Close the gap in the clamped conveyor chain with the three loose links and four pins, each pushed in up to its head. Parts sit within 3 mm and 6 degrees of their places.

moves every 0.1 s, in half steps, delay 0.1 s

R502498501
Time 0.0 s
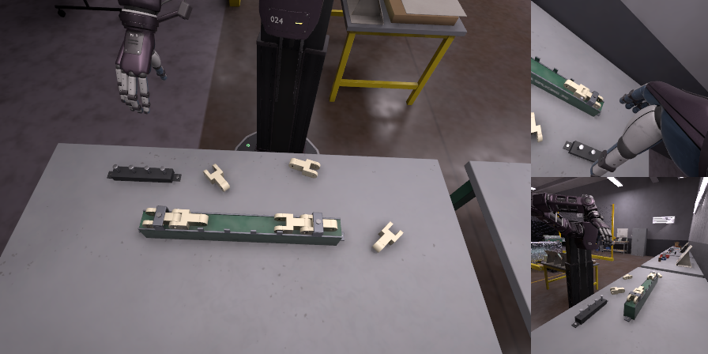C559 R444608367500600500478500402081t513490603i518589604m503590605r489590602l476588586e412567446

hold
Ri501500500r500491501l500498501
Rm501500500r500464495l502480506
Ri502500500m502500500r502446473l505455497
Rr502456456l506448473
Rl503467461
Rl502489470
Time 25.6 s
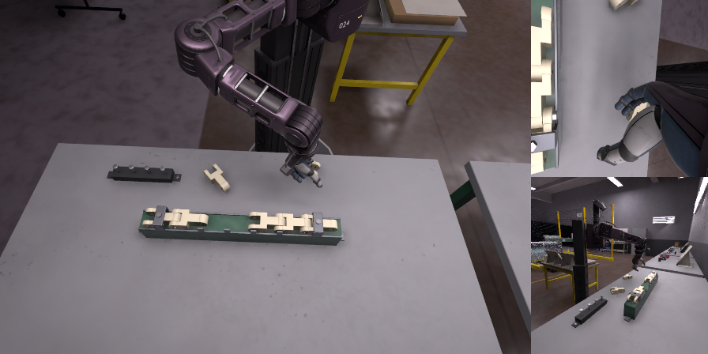C559 R531656343554578468456559568055t513505605i520573605m505573605r492534556l482533550e470593381

R520520564548576520500
R519522565548572524500
R518522567548570529500
R517524564547564532500
R515528559542556532500
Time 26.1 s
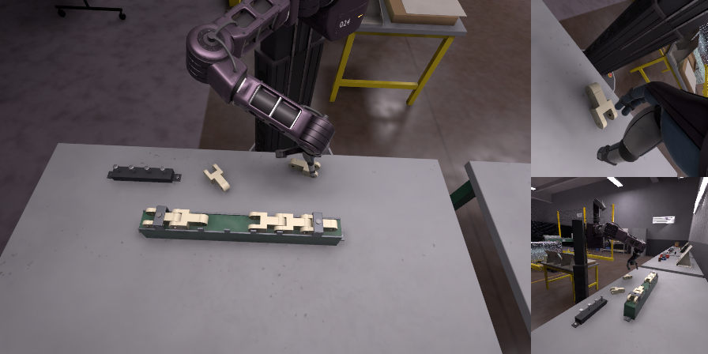C559 R535662360518597481509517598055t513505605i520573605m505573605r492534556l482533550e476593376

R510532538528536521500
R504534515512516508500
R500522504504504502500
hold
hold
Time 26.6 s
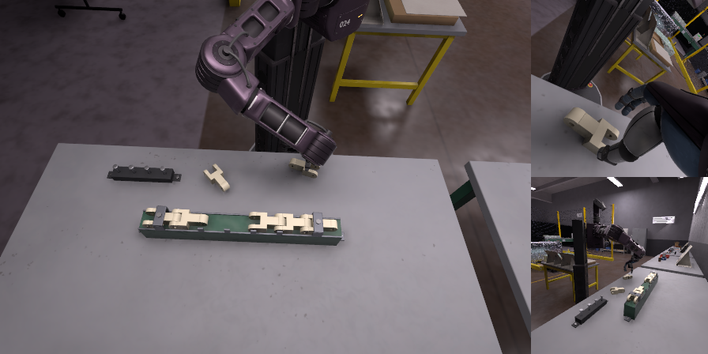C559 R537670368500600500535500594055t513505605i520573605m505573605r492534556l482533550e480595373

hold
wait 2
R499500502e506482492
Re506476492
hold
hold
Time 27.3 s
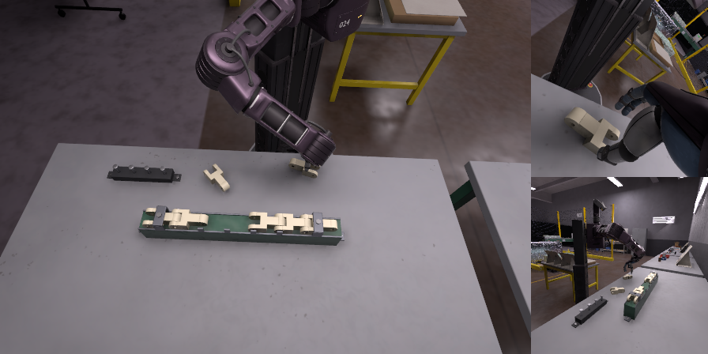C559 R536670368500600500534500594055t513505605i520573605m505573605r492534556l482533550e481593372

hold
R502504501
R502510501
R502520501e504514500
R501528503e503518499
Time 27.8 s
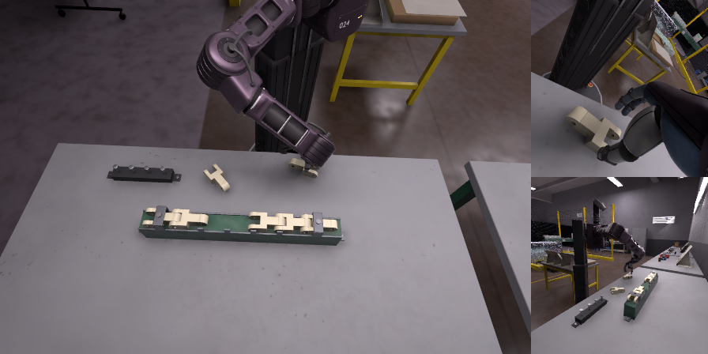C559 R536671368500600500534500594055t513505605i520573605m505573605r492534556l482533550e482593371

R499532502e509516496
R500530500t500504500i500495500m500495500
R500522500
R501514503t500504500i500495500m500495500
R501506503t500504500i500495500m500495500
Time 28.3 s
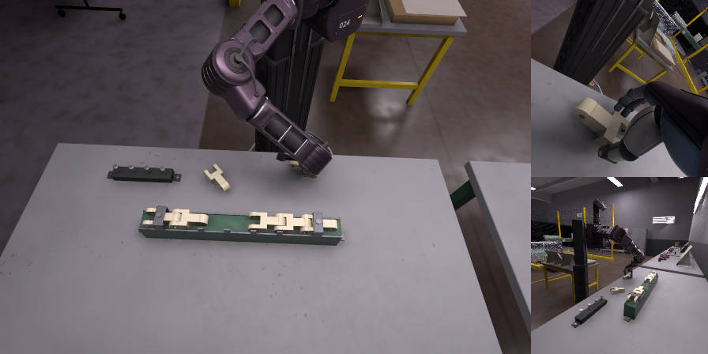C559 R536678368500600501534499594050t513508605i520570605m505570605r492534556l482533550e484596370

Rt500504500i500495500m500495500
Rt500504500i500495500m500495500
Rt500504500i500495500m500495500
Rt500499500i499500500m500499500
Rt500509499i499497500m500497499r500500499l500500499
Rt501519497i499493499m500493498r500500497l500500498
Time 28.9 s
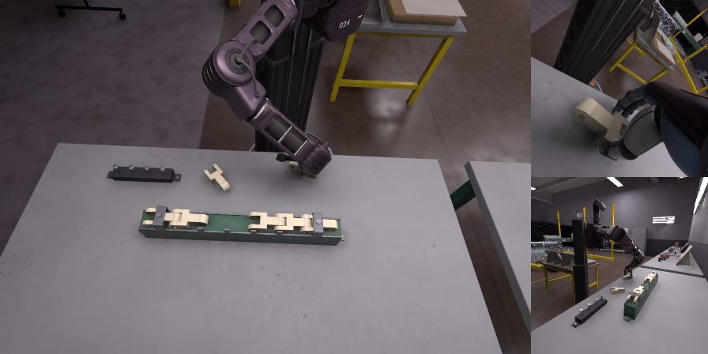C559 R536679368500600500534500594040t513511605i520564605m505563605r492534556l482533550e484597370

Rt502526494i499489498m500489497
Rt502523494i499488497l501500498
Rt502525494i499486497m499486496r500500498l501501498
R502498501t502524494r500500498
R502486501r500500498l500500498
R500472500r500500498l500500498
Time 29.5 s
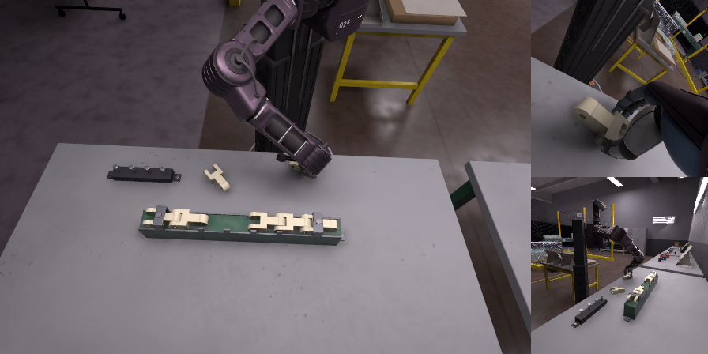C559 R536679368500600500534500594036t513514605i520563605m505562605r492534551l483534547e484597370

R495456497500506496500
R488446492500516487500m500488496r499500498l500500498
R474452480498536472500
R460466469498556459500
R450478462498570454500r500501499l500501499
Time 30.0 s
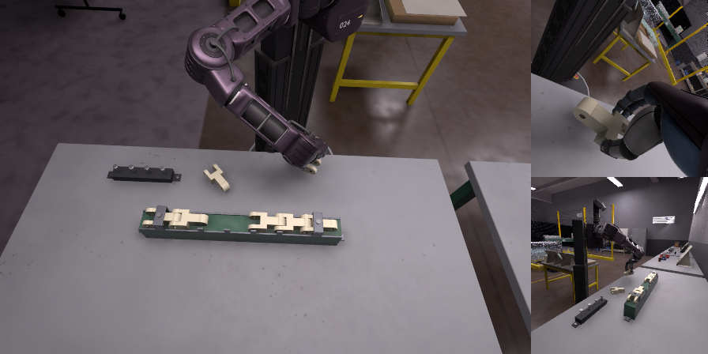C559 R533668365514599498551494586036t513513605i520563605m505562605r491534549l482534544e474594377

R450480457496576455500e424508594
R453480456495580457500e432512596
R455482460495580462500e445518591
R453482459498582468500r500501499e455526594
R456480458500584473500e465528588
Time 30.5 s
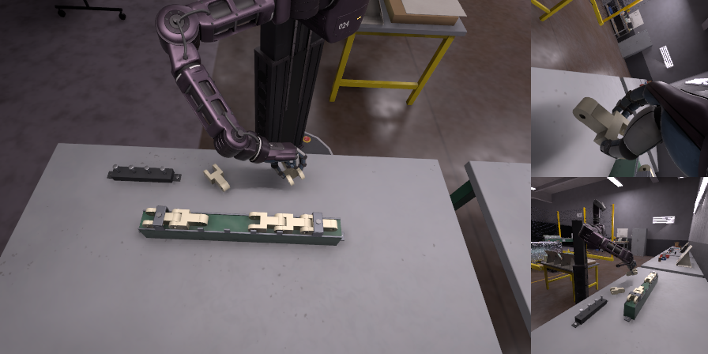C559 R520663353541587473589470535036t513513605i520562605m505562605r492535548l482535543e455597401

R459480457503586477500e473528585
R457480456505588480500e481524573
R459478453511588483500
R460478451516588486500
R459476448523586489500
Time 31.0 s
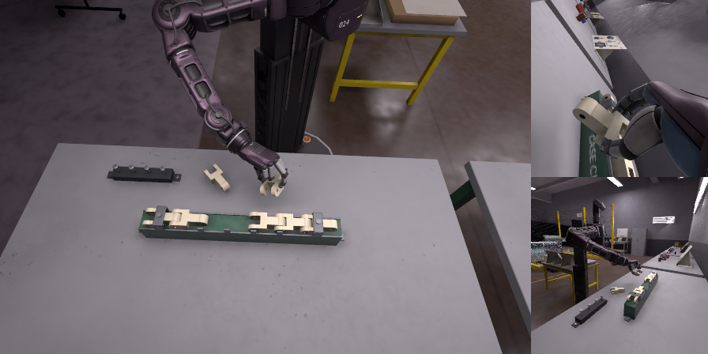C559 R507657340525583450580453463036t513513605i520562605m505562605r492536547l482535543e449602421

R456472445529584492500
R455472442537582494500
R457472438543578495500
R459476439547572495500e532438422
R461480440550564494500
